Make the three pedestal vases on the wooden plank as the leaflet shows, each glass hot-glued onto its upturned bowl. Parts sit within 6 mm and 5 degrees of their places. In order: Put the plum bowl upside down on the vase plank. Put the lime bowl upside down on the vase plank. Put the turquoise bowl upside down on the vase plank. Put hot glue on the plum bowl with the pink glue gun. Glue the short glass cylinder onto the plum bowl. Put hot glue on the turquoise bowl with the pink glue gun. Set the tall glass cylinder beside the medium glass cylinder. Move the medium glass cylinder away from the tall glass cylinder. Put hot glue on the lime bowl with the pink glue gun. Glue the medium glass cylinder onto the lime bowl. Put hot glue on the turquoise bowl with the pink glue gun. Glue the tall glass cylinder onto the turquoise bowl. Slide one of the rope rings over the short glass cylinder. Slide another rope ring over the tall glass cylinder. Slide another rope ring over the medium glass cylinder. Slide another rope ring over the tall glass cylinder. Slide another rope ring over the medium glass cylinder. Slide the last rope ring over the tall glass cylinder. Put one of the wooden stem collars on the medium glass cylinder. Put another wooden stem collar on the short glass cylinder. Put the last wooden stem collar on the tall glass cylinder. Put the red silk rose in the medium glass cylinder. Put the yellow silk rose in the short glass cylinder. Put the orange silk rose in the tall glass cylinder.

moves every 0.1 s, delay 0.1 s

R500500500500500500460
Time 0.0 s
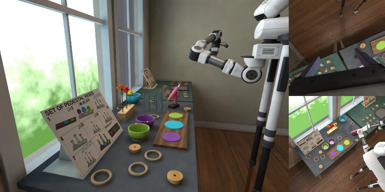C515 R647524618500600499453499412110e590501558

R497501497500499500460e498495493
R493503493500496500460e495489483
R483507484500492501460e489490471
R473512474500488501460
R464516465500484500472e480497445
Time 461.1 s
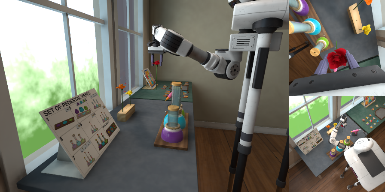C515 R524521552501600504411499546050e532484463

R555474484499500499500e513482489
R549483484e512486489
R538492486e508493490
R526499490e505497492
R514502494
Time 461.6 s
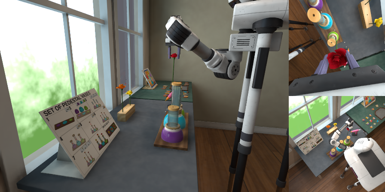C515 R550510545501600503411499546050e538476457

hold
hold
R500500500
hold
hold
hold
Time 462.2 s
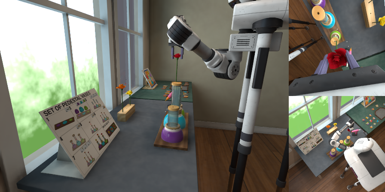C515 R554510544502600503411500546050e538476456

R501500500
hold
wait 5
R501500500e497504502
R503501500e494508503
R505503500e492510504
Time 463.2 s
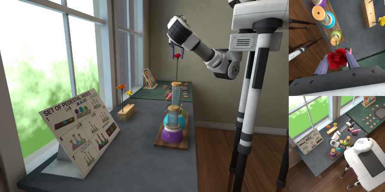C515 R554510543502600503411500546050e538476456

R506505500e493509504
R505507500e495507502
R504508500
R503510500
R501512500
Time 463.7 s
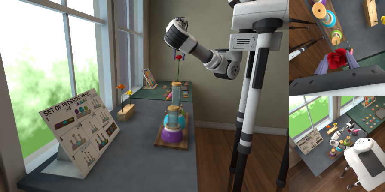C515 R557513544502600503411500546050e535480458

R500516500
R500521500
R499528500
R499535500e496513495
R499541500e496514494
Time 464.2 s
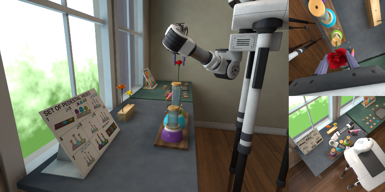C515 R557523544502600503411500546050e533485457

R500543500
R500540500
R500535500
R499526500
R500518500e499504498
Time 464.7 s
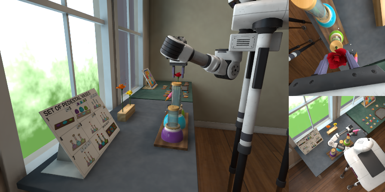C515 R557544543502600503411500546050e530493456

R500510500e500501498
R500506500
hold
hold
R500500500500500500532
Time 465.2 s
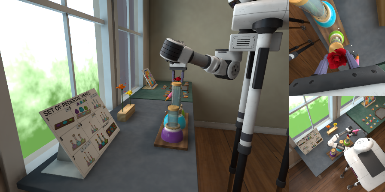C515 R557549543502600503411500546050e530495455

hold
hold
hold
hold
hold
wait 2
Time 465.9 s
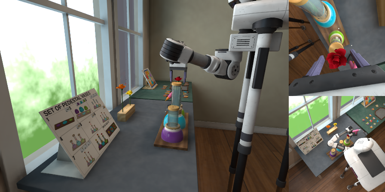C515 R557549543502600503411500546082e530495455

R500499500
R500493500
R499485500
R494473502
R487464504500499500500
R474465509500497500500e503486504
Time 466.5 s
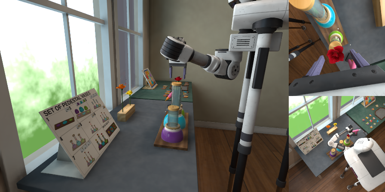C515 R555541544502600503411500546082e530493455

R461474514500496500500e501490507
R448489518500496500500e496500512
R440503521500495500500e492508515
R436512522500495500500e491509519
R435515523500495501500e491509522
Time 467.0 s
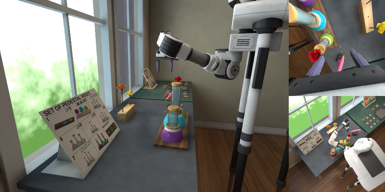C515 R531534552502600503408501539082e529491460

R435517522501495501500e490512525
R435519522501494501500e490514528
R436522522501495501500e491514531
R438524522500495501500e492515535
R441530521500495501500e493518536
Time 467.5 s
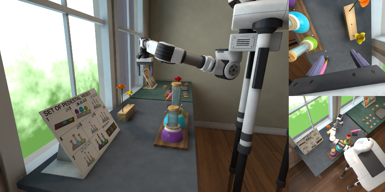C515 R498543563502600503405501531082e524497474

R444535520500495502500e495520536
R451537517501495502500e496522533
R460535514501496501500e498520530
R472527510500497501500
R483518507500498501500
